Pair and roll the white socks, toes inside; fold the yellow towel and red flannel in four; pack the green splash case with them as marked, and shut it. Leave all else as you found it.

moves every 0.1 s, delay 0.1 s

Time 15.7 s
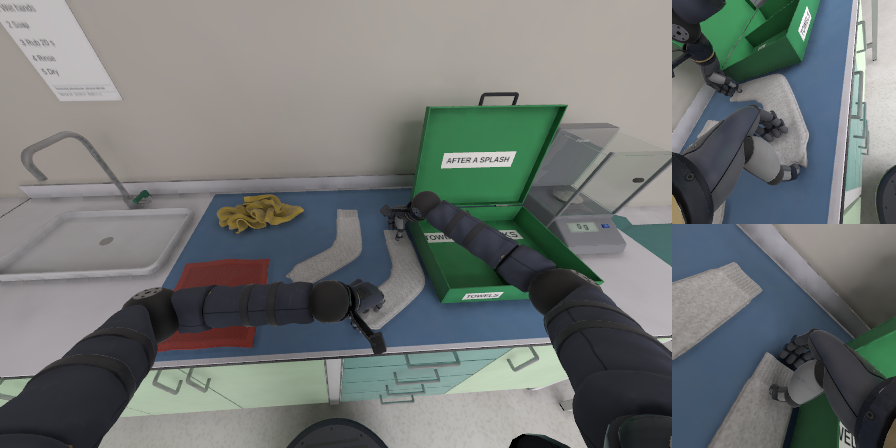C543 R551636388500600498489502599044t515518624i521578625m504576625r488575622l473576609e598586298 L518636312502600502426503433053t515488624i521420625m504420625r488422622l472421609e418594293 E494543

Ri500489498m500496499l500498500 L502504504
R501503498498500499500t501514496i500488498m500494499r500496500l500496500 L502504503t502478496i500509498m500506499r500503500l500503500
R501502497t501511497i500489498m500493499r500495500l500495500 L502502503t501484497i500509499m500506500r500505500l500505500
Ri500490499 L501501502t500489498i500509499m500506500r500506500l500506500
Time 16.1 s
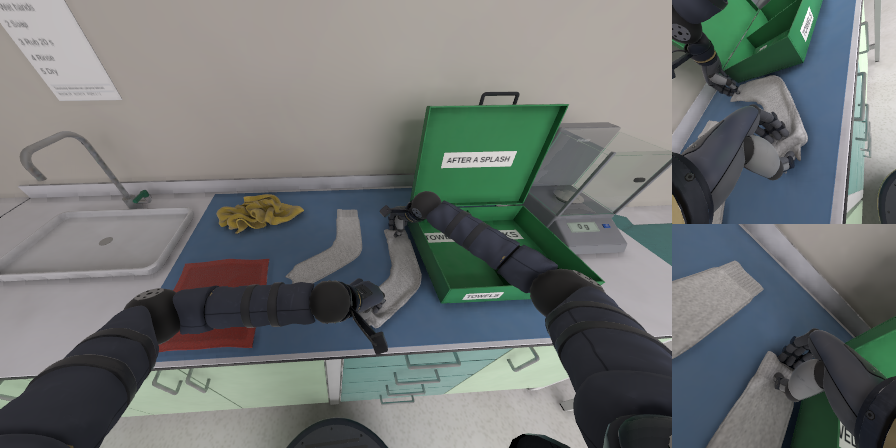C543 R551636387500600497489503599014t516539620i521566624m504569624r488569622l473571609e599586297 L519637313503600503427504432021t517465620i521430624m504427624r488427622l472425609e419594292 E494543

R501501496t500506499i500492499m500495500r500496500l500496500 L501501502500500500500t500493499i500508499m500506500r500506500l500506500
Rt500505499i500495499m500496500r500496500l500496500 Lt500495499i500508499m500506500r500506500l500506500
R500500497499501500500i500496500m500496500r500496500l500495500 L501501501501500500500t500496499i500507499m500505500r500505500l500505500
R500501497t500503500i500496500m500496500r500496500l500495500 L502501502t500496499i500506499m500504500r500505500l500504500
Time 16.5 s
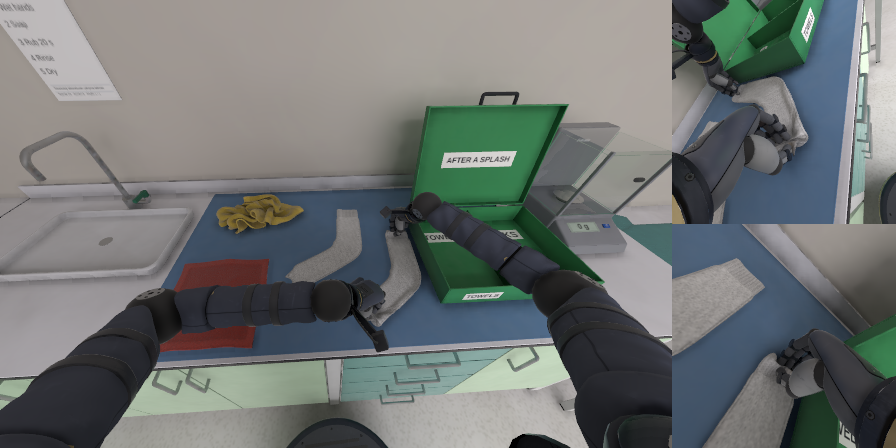C543 R551637386500600497489503599003t517544619i521560623m504565624r488565622l472567609e599586296 L520637314503600503427505432007t517458619i521437623m504434624r488433622l472432609e419594292 E494543

R500501498499500500500t500504499r500496500 L502501502500500499500t500496499i500505499m500504499r500504500l500504500
R500501498t500505499i499495499m500496500r500496500l500497500 L501501501500500499500t500495499i500505499m500503500r500504500
R500501497t500505498i499494498r500496500l500497500 L501501501501500499500i500505499m500503500l500503500
R500501497499500500500t500506498i499493498m500497499 L502501502t501494498r500502500
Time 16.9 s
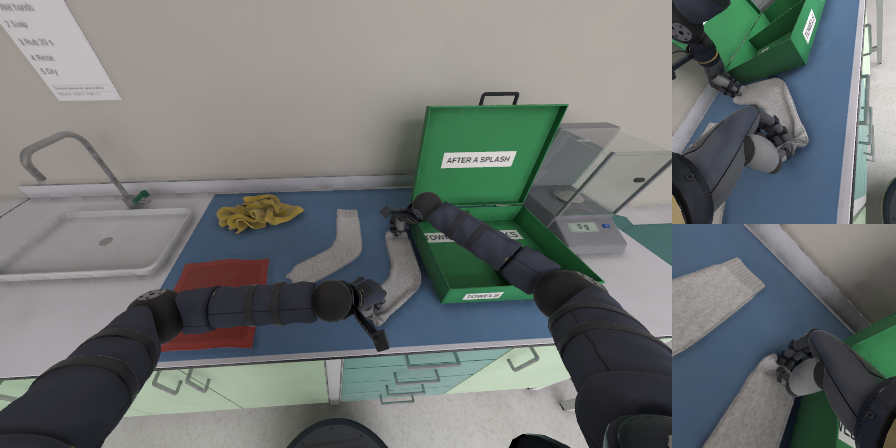C543 R551636385500600496489504599000t517545620i521559624m504560624r488560622l472562609e600586296 L521637314505600504427506432001t516456620i521441623m504438623r488438622l472436609e419594292 E494543

R501501498498500500500t501507498i500492498m500497499r500498500l500498500 L502501502501500499500t501493498i500506499m500503500r500503500l501503500
R500501498l500498500 L502501502
Rt501508497m500497500r500498500 L502501502501500499500i499507499m500502500l500502500
R500502499t501509497i500491497l500498500 Lt500491497i499507498m500502500r500502500l500502500
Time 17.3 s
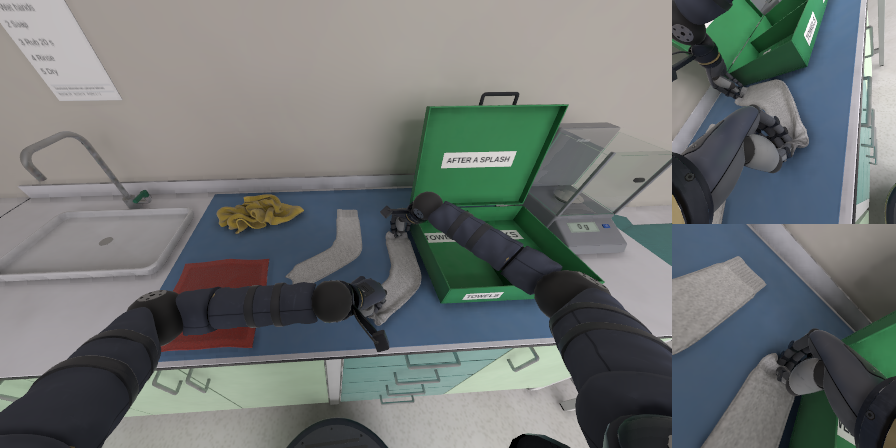C543 R552636384500600494489506599000t517545621i521559624m504558623r488557622l472559609e600586296 L521637315506600506427508432000t517456620i521442624m504441623r488441622l473439609e420595292 E494543

R501502499499499500500m500497500r500498500 Li499508498m500503500r500502500l500502500
Ri499490497l500498500 L501502501t501490496r500502500l500502500
R500502500499500499500t500510496i499489497m500497499r500498500 Lt501489496i500509497m500503499r500502500l500502500
Lr500502500l500502500
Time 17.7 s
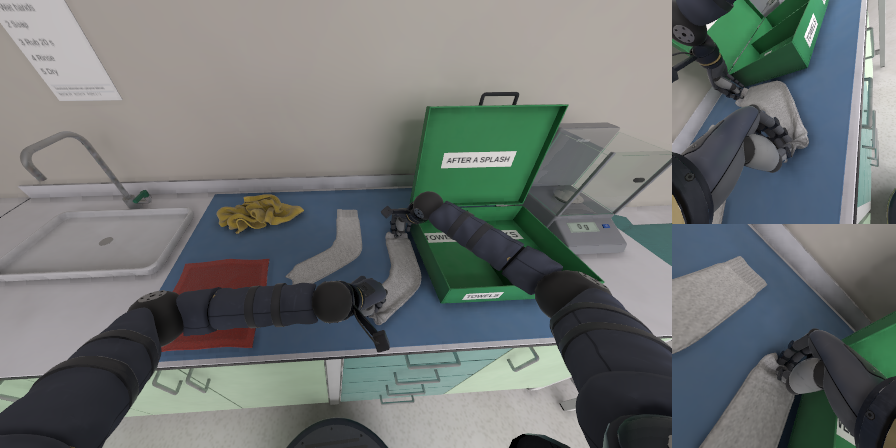C543 R552636384500600494489506599000t517546621i521559625m504557624r488555622l472557609e600586296 L522637315507600506427509432000t516456621i520442625m504443624r488444622l472442609e420595292 E494543

Rm500497499l501499500 Li500509497
Rt501511495i499488496r500499500l500498500 L501502501t501488495m500503499l500501500
Rm501497499r500499500 Lr500501500l500501500
Rl500499500
Rt501512495r500499500 Li499510496
Rm500497499
R501502500 L500501501
R500499500499501500500m500496499 L499498502500500500500
